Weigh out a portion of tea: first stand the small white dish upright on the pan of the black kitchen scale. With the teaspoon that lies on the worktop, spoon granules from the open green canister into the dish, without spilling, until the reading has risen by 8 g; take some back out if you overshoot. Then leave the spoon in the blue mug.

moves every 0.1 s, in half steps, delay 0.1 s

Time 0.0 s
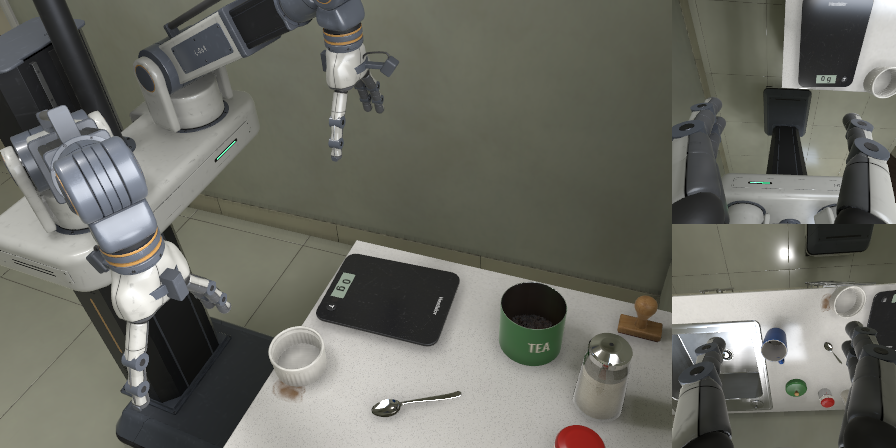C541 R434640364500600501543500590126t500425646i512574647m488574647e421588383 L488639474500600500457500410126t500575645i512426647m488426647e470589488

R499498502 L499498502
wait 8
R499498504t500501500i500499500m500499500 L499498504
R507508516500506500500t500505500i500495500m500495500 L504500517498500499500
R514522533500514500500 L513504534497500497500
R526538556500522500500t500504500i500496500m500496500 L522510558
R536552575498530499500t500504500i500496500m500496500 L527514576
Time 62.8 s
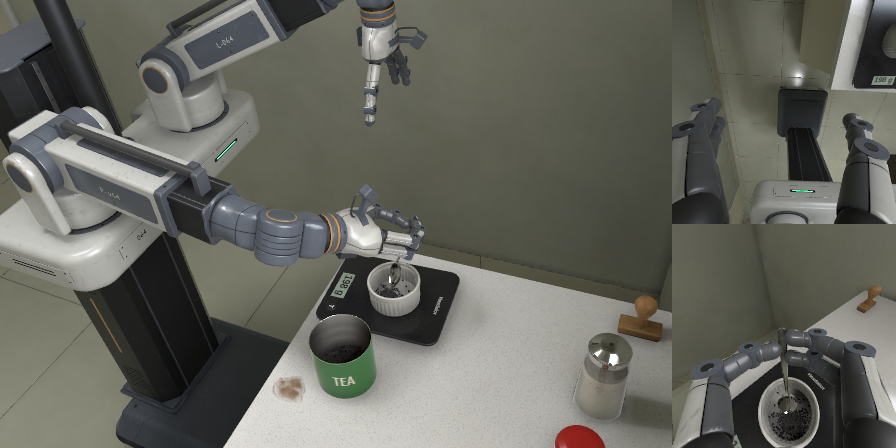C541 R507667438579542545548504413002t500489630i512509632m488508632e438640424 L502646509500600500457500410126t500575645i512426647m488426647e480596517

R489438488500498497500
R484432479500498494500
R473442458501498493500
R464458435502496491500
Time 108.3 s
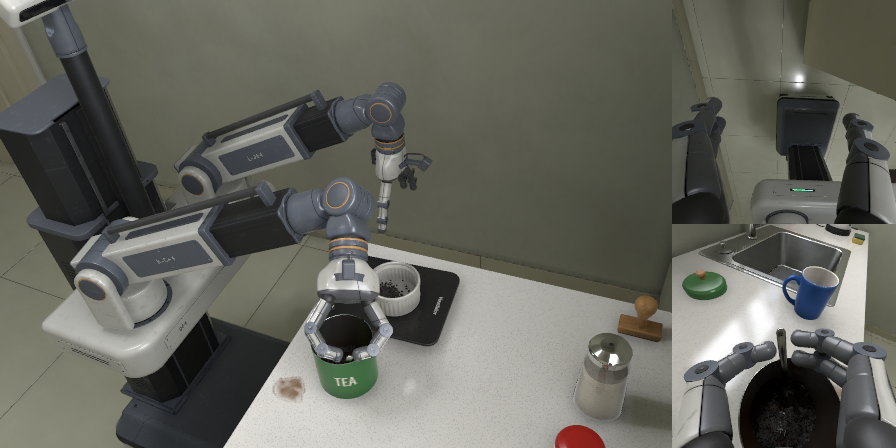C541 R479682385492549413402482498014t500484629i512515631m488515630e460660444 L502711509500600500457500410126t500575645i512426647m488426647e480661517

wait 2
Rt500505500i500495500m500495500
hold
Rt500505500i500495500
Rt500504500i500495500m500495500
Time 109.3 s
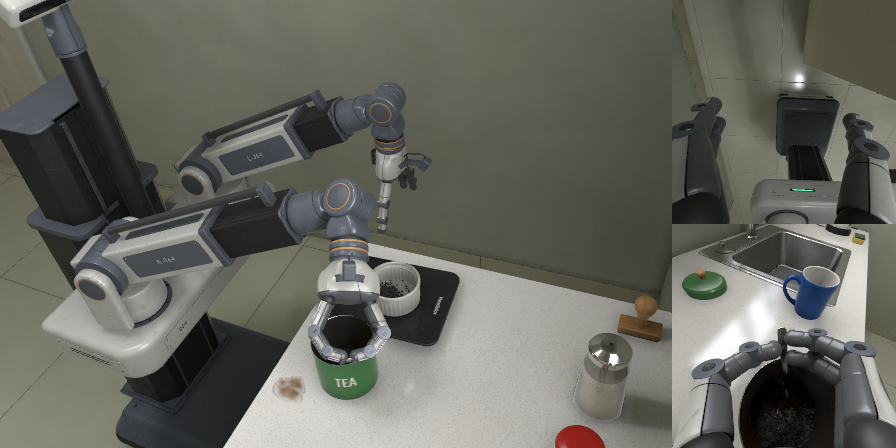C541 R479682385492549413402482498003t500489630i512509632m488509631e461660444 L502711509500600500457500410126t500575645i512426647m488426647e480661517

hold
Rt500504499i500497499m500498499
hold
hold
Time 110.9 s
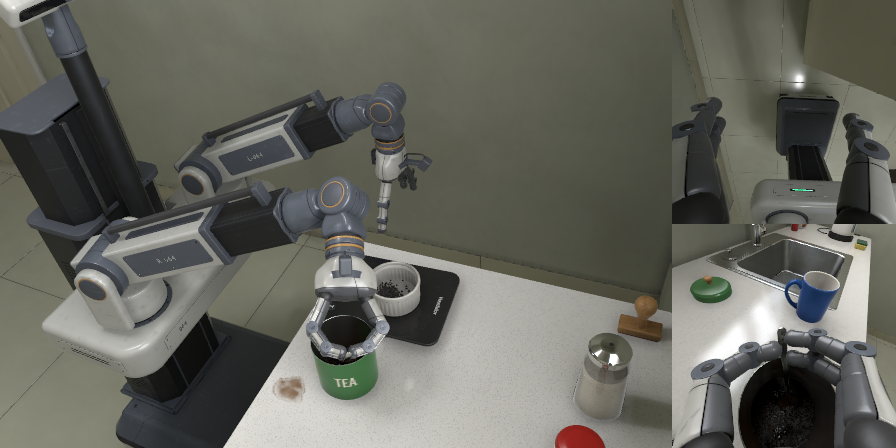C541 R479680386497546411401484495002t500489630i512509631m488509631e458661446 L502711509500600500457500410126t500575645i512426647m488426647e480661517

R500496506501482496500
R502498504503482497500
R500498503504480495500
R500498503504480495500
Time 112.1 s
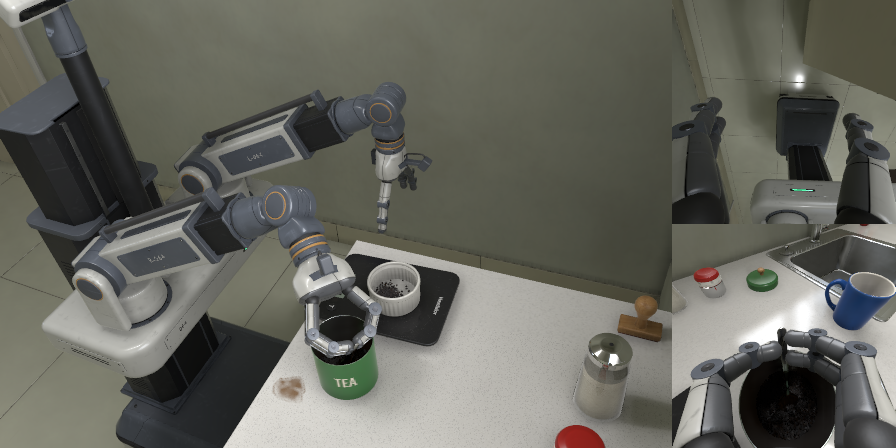C541 R482681389536551422411495455002t500489629i512509631m488509631e438660444 L502711509500600500457500410126t500575645i512426647m488426647e480661517

R499504510512496505500
R497504513510498506500
R495502515508500507500
hold
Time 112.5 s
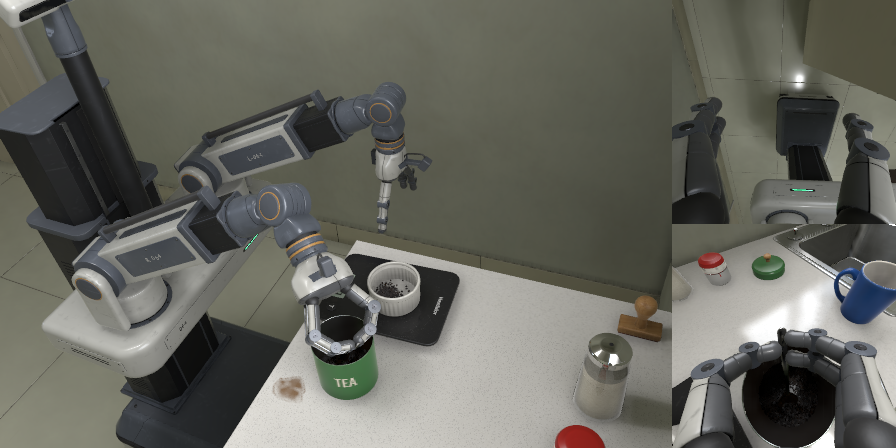C541 R482682391537559428413496451002t500489629i512509631m488509631e437658443 L502711509500600500457500410126t500575645i512426647m488426647e480661517

hold
hold
hold
hold
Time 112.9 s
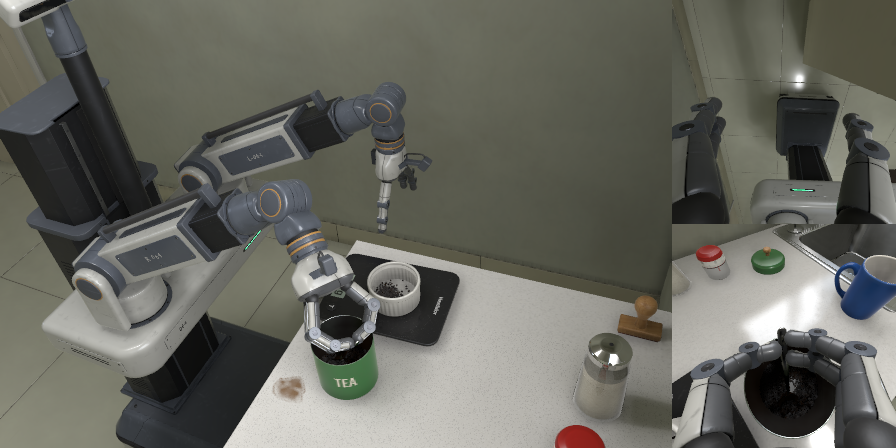C541 R481683393536560429413495451002t500489629i512509631m488509631e438657444 L502711509500600500457500410126t500575645i512426647m488426647e480661517

hold
hold
hold
hold
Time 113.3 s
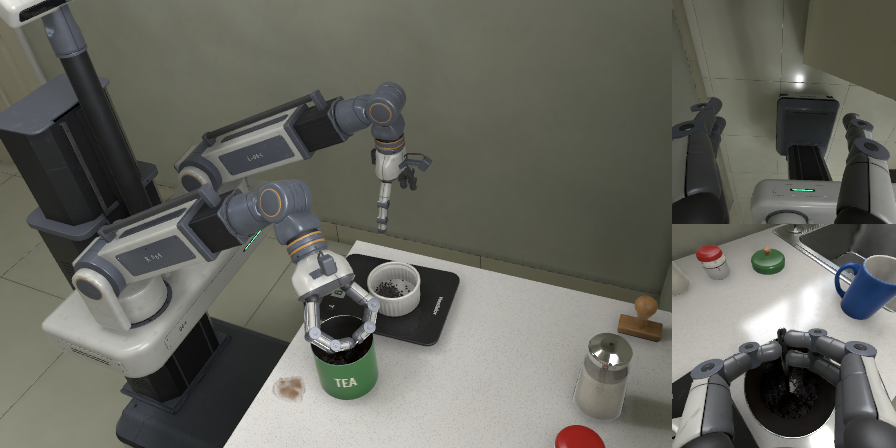C541 R481683393536560429413495451002t500489629i512509631m488509631e438657444 L502711509500600500457500410126t500575645i512426647m488426647e480661517

hold
hold
hold
hold
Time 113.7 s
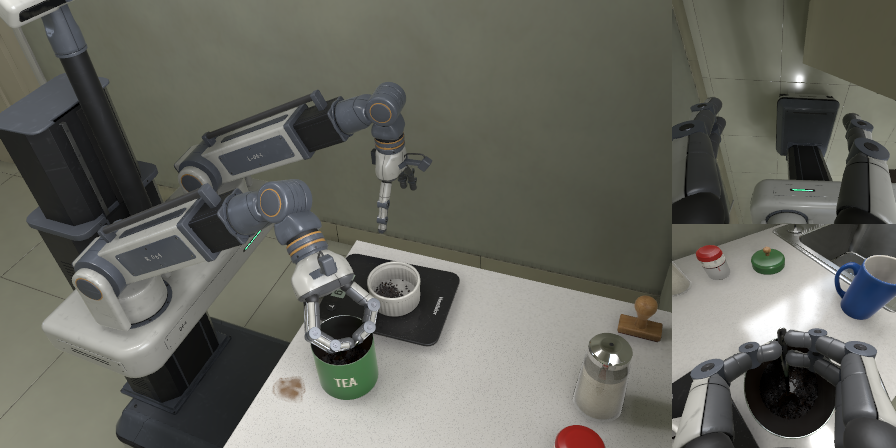C541 R481683393536560429413495451002t500489629i512509631m488509631e438657444 L502711509500600500457500410126t500575645i512426647m488426647e480661517

hold
hold
hold
hold
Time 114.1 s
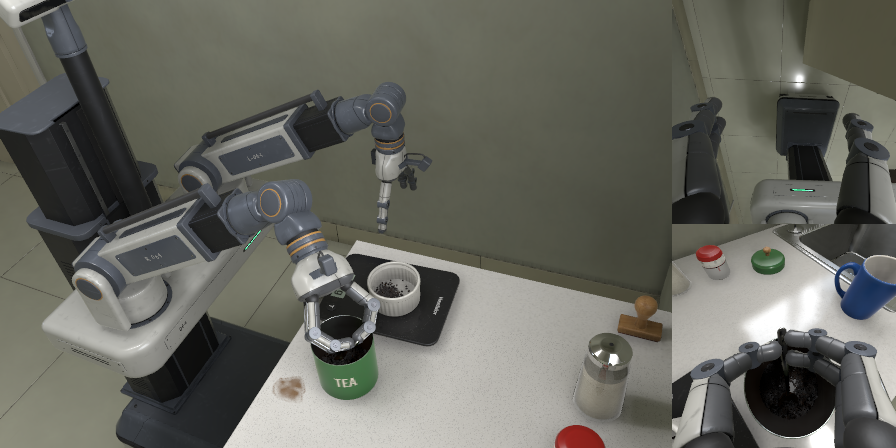C541 R481683393536560429413495451002t500489629i512509631m488509631e438657444 L502711509500600500457500410126t500575645i512426647m488426647e480661517

Rt500502499m500497497
hold
hold
hold
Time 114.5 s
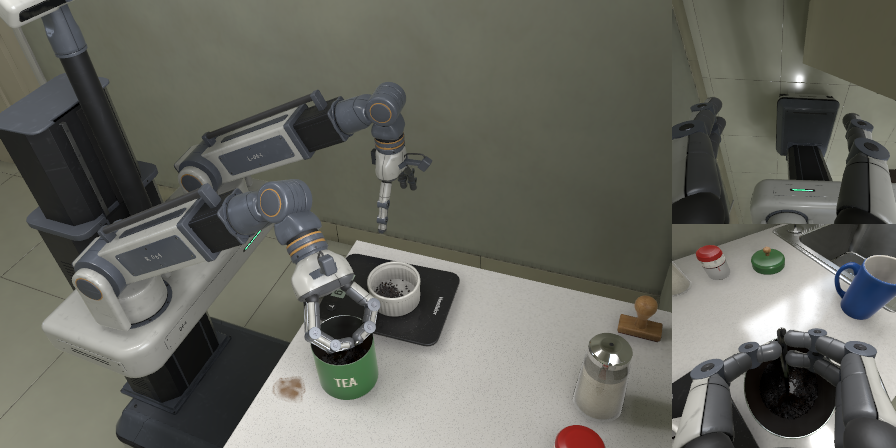C541 R481683393536560429413495451003t500489630i512508631m488509630e438657444 L502711509500600500457500410126t500575645i512426647m488426647e480661517

hold
hold
hold
Rt500503498m500498500
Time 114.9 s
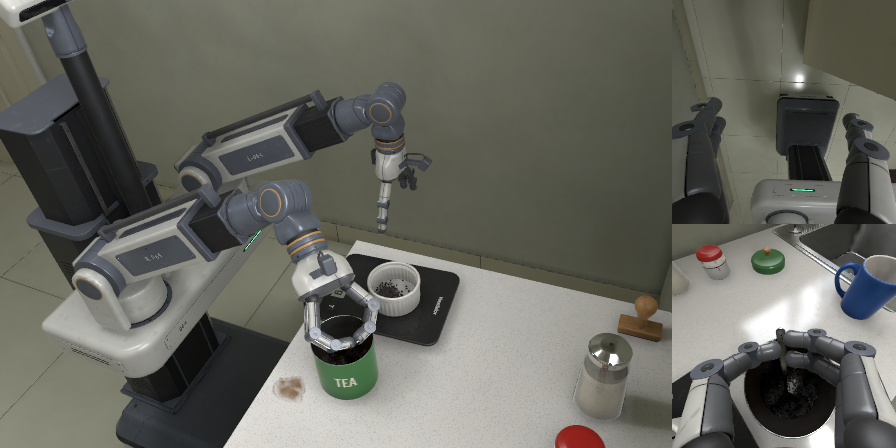C541 R481683393536560429413495451002t500488630i512508631m488508630e438657444 L502711509500600500457500410126t500575645i512426647m488426647e480661517

hold
hold
hold
hold
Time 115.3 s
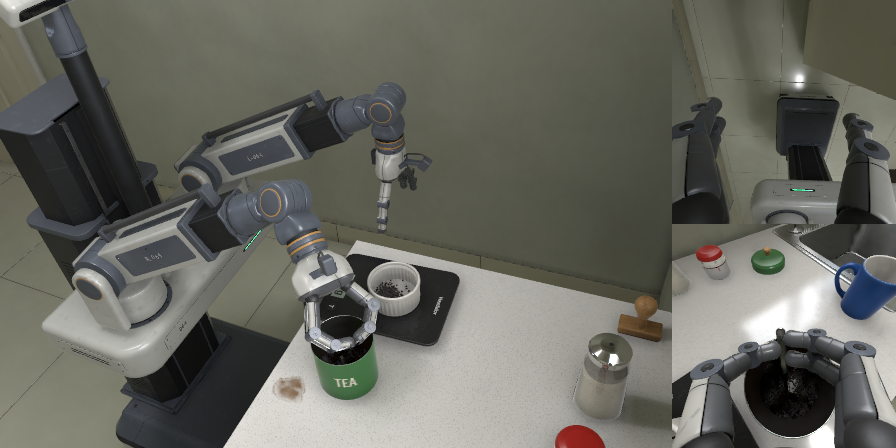C541 R481683393536560429413495451002t500488630i512508631m488508630e438657444 L502711509500600500457500410126t500575645i512426647m488426647e480661517

hold
hold
hold
hold
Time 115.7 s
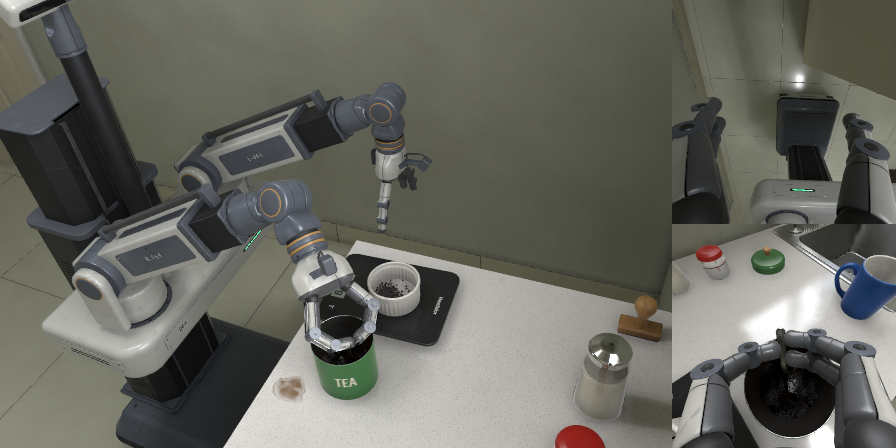C541 R481683393536560429413495451002t500488630i512508631m488508630e438657444 L502711509500600500457500410126t500575645i512426647m488426647e480661517

hold
hold
hold
hold
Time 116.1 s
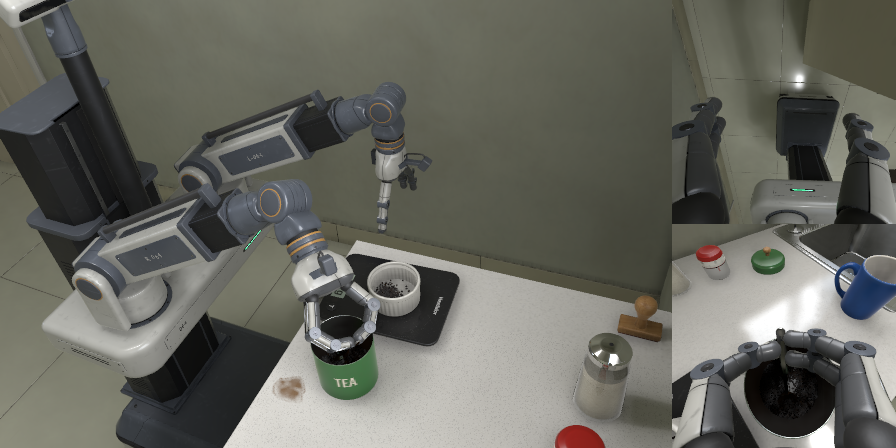C541 R481683393536560429413495451002t500488630i512508631m488508630e438657444 L502711509500600500457500410126t500575645i512426647m488426647e480661517

hold
hold
hold
hold
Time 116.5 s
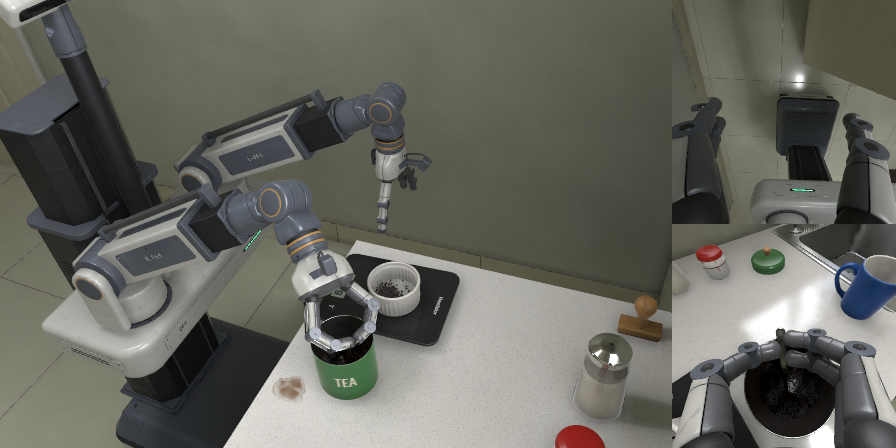C541 R481683393536560429413495451002t500488630i512508631m488508630e438657444 L502711509500600500457500410126t500575645i512426647m488426647e480661517

hold
R500498497506502502500
R501496493510502506500
R503492490513502509500
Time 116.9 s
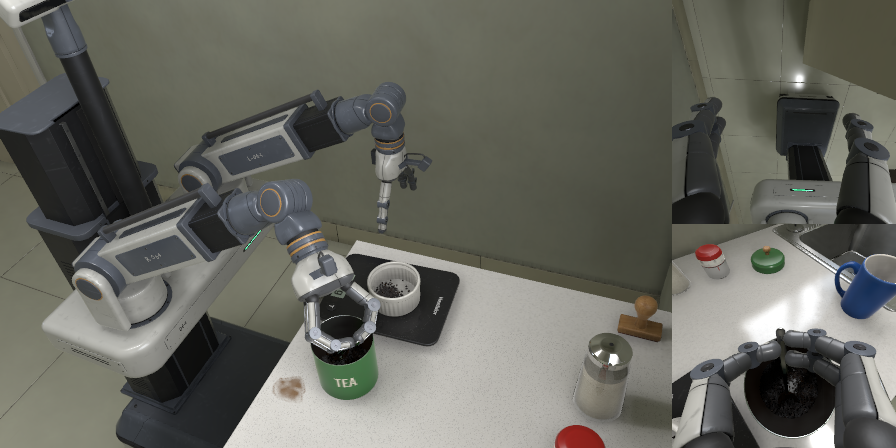C541 R481683392535562430412496452002t500488630i512508631m488508630e439656443 L502711509500600500457500410126t500575645i512426647m488426647e480661517

R506490487515504513500
R507490485515506516500
R509490487515506516500t500504497i500498499m500499499
R508490488515504516500
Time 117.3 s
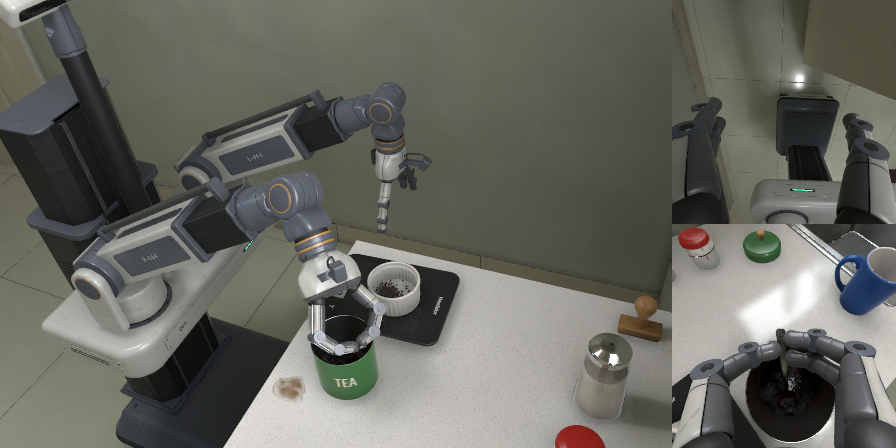C541 R483682390527572436412493454002t500488630i512508631m488508631e445649437 L502711509500600500457500410126t500575645i512426647m488426647e480661517

R508490488515504516500
R506492487517502514500
R508494488518502513500
R506496487520500514500
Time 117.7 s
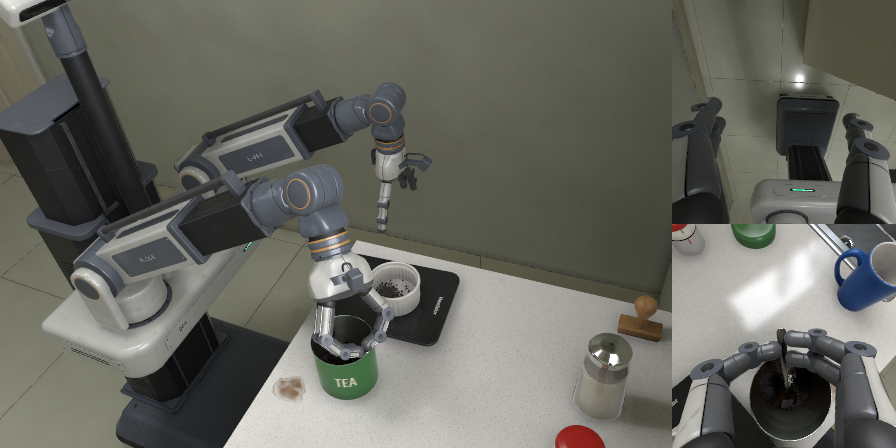C541 R484681387517582445412488455002t500489630i512508631m488508631e453643430 L502711509500600500457500410126t500575645i512426647m488426647e480661517

R506496487520500514500
R506496487519500511500
R508498488519500511500
R508498488519500511500
